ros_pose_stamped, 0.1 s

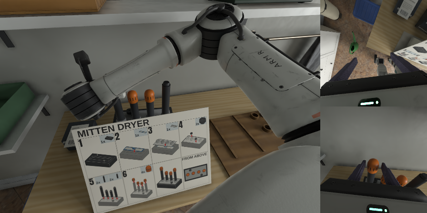R 610 -124 291, 83 -37 -41, -41 -91 0, 60. L 381 260 276, 0 0 -100, 20 -98 0, 128. Base. Head -32 42. Camera 141 -44 569, 63 -39 -67, -53 -85 0
right_pose: {position: {x: 0.6105, y: -0.1239, z: 0.2912}, orientation: {x: 0.821, y: -0.175, z: 0.531, w: 0.113}}
right_gripper: {position: 0.0604}
left_pose: {position: {x: 0.3809, y: 0.2599, z: 0.2755}, orientation: {x: -0.995, y: -0.099, z: 0.001, w: 0.001}}
left_gripper: {position: 0.1280}
base: {forward: 0.0000, left: 0.0000, turn_left: 0.000}
head: {pan: -0.559, tilt: 0.734}

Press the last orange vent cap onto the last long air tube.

right_pose: {position: {x: 0.5879, y: -0.1156, z: 0.3008}, orientation: {x: 0.823, y: -0.175, z: 0.528, w: 0.111}}
left_pose: {position: {x: 0.3807, y: 0.2599, z: 0.2755}, orientation: {x: -0.995, y: -0.099, z: 0.001, w: 0.001}}
base: {forward: -0.0001, left: 0.0000, turn_left: 0.000}
